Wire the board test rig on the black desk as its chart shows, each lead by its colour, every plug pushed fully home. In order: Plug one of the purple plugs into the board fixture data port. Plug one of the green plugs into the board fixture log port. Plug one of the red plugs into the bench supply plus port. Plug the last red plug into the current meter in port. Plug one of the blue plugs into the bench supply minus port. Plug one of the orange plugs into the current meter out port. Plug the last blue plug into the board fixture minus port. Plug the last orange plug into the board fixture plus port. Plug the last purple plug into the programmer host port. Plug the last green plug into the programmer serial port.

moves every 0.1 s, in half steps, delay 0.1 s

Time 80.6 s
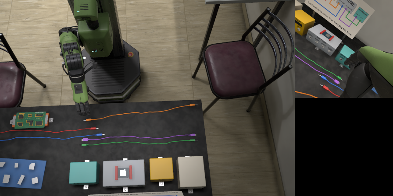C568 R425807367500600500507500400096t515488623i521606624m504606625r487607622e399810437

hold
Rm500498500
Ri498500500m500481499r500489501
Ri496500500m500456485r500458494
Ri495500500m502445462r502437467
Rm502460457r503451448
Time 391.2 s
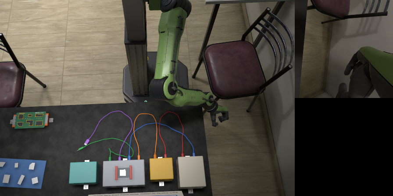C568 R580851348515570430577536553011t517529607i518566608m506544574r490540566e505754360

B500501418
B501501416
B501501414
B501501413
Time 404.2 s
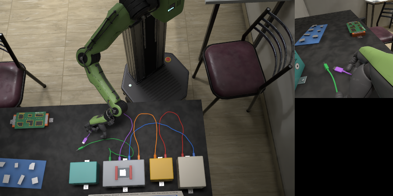C568 R426856339483577439406506534028t516516609i517574608m506544574r490540566e426788417

R460500492503508508500i500498500
R460504492503510508500t500503499i501494498m500500499r500500499
R462512493508514507500t500498500i500498500m500500501r500500501
R468518494512518506500t500500499m500500501
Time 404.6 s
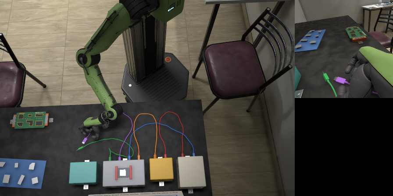C568 R418856337476577441408501538017t517524607i517569608m506544574r490540566e427788416

R480524497511514502500t500504499i500497499m499500500r500501500
R490528500509510499500t501511497i502490496m500500497r500500497
R496526501505506496500t500501500i500499500m500499500r500500499
R498524501504502495500t500498501i499505502m500500501r500500501
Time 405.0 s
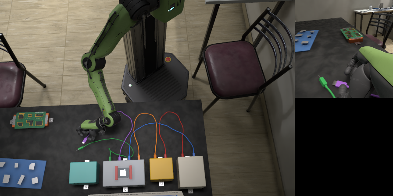C568 R413861337469581450412496547011t517528605i518563606m506544573r490541565e433792412

R500522500
R500518500500500497500r500500501
R500512500500500497500
R501510502
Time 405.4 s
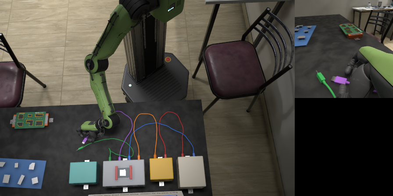C568 R413866337471583452412498548015t517526606i517568608m506543574r490540566e436794411

hold
hold
hold
hold
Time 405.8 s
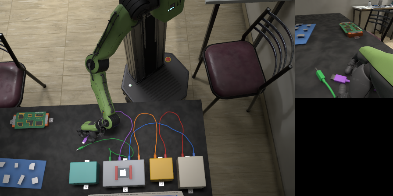C568 R413867337472583452412498548015t518526606i517568608m506543574r490540566e436794411

Ri500499500
hold
Rt499499501
hold
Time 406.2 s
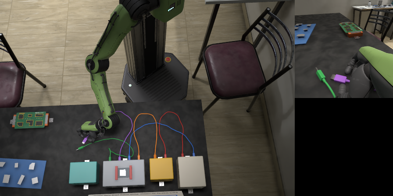C568 R413867337472583452412498548015t518526606i517568608m506543574r490540566e436794411

Rt498499501
hold
Rt499504501i500495500
R498504501i501495500
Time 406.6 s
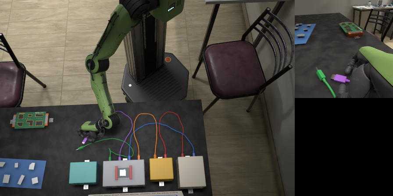C568 R413867337472583452412498548014t518526606i517568608m506543574r490540566e436794411

R500506503t500504500i501495500
R497508502i501495500
Rt499503500i500495500
R495508504500500500500t499503500i500495500
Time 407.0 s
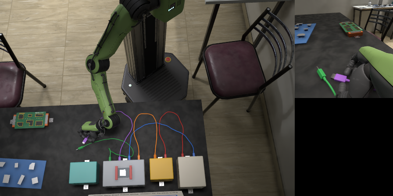C568 R413867337472583452412498548008t519529606i518562608m506543574r490540566e437794411

Rt498504500i500495500
Rt499502499i501497499
Rt500511495i502490494m500500498r500500498
Rt501518490i504483489m500500497r500500497
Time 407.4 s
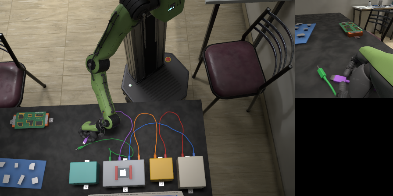C568 R413867337472583452412498548005t519531606i518559608m506543574r490540566e437794411

Rt501521489i504481488m500500497
Rm500500497r500500497
R498500501m500500497r500500497
R498486501498500504500i504480487m500500497
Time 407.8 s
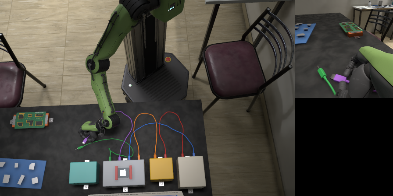C568 R413867337472583452412498548004t520532607i518558608m506544570r490540563e437794411

R500468500498498507500t501521487m500500497r500501497
R503452498497494510500t500518490i504482489m500500497
R512448493498486507500t499514493i502486492m500500497r500501497
R518452487499476506500t499510495i502489494m500500497r500501497
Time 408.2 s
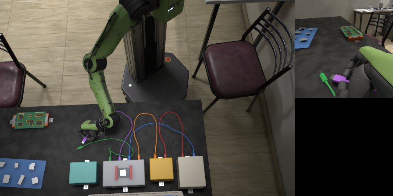C568 R413860336470581450411495545004t519532607i518558609m506544566r490541559e431791412

R521462482500468503500
R522476476500464500500m500501498r500501498
R524490472502464496500
R524498465505464496500
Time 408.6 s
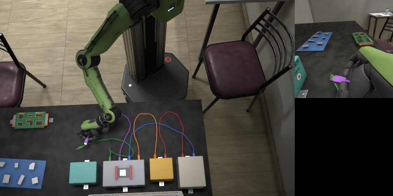C568 R418854333479581445404494527004t518532607i519558609m506544563r490542556e426786413

R523506456505466496500
R517514445505468494500
R513518446504476495500t502511494i501488493r500501500
R509518459505486496500t502513493i502486491
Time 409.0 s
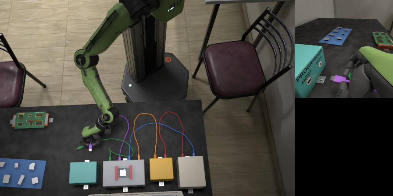C568 R423855324495583445400496502004t518532607i519558609m506545562r490543555e426785412

R506512474503494498500t502516492i503484490
Rt501515491
Rt501511494i503489493m500501499
Ri502489493m500501500
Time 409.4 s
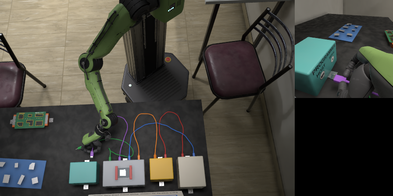C568 R424857317501584446400498496004t519532607i518558609m506545562r490544555e430788409

hold
Rt501510495
hold
hold
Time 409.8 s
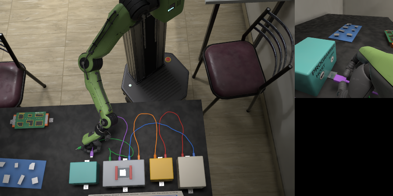C568 R424857318501584446400498496005t519532607i518558609m506546562r490544555e430788409

hold
R496504495500494500500
R493508490500488500500
R494508485500488500500
R499504478500490500500
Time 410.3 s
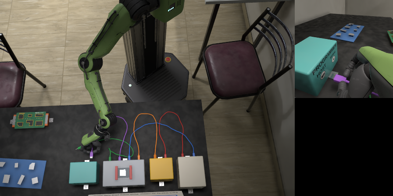C568 R423858317503584446400498492005t519532607i518558609m506546562r490544555e430787409

R502502479
R503500483500498500500
R501498492
hold
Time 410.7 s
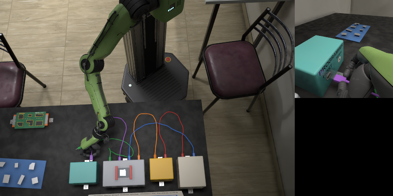C568 R424859312506585447401498487005t519532607i518558609m506546562r490544555e432788407

hold
R500500500
hold
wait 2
R502500499
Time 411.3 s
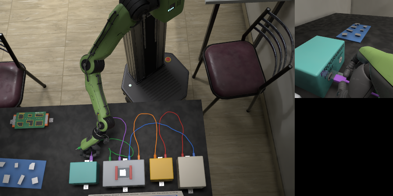C568 R423859312506585447401498487005t519532607i518558609m506546562r490544555e432788407

R502500496
R501500494
R501500494500500500500
R501500494
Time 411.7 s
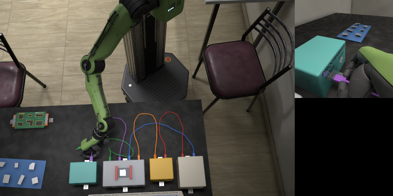C568 R423859312506585447401498487005t519532607i518558609m506546562r490544555e433788406

R502500493t500511494i502488493
R502500493t500513493i503486492
R504500492t501515491i504484490
R503498490500500500500t501517490i504483488
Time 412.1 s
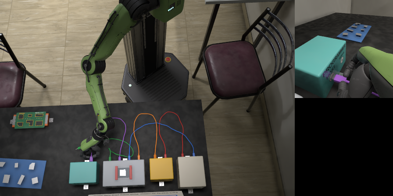C568 R423859311506585447401499487005t519532607i518558609m506546562r490544555e433789406

R505498489t501519489i504481487
R505498489t502521488i505479486
hold
Ri505479485
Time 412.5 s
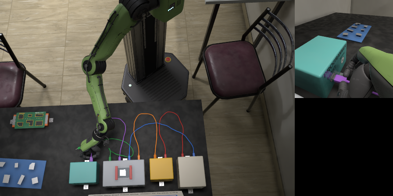C568 R423859311505585447401499488005t518533607i518559609m506546562r490544555e434789405

hold
hold
R505498489
R505498486
R505498484
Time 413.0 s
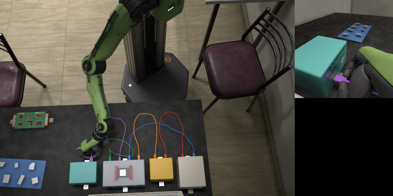C568 R423859310505585447401499488005t518533607i518559609m506546562r490544555e434789405

R507498482
hold
hold
hold
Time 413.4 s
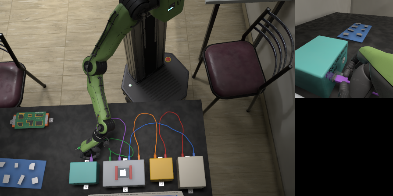C568 R424859310505585448401499488005t517533607i518559609m506546562r490544555e435789404

hold
hold
hold
hold
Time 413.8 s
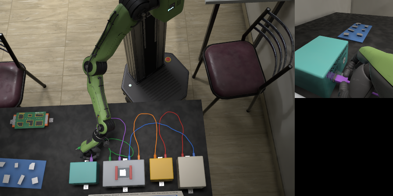C568 R424859309506585448401499488004t517533607i518559609m506546562r490544555e435789404

hold
R506498488
R507498485
R507498485499498498500
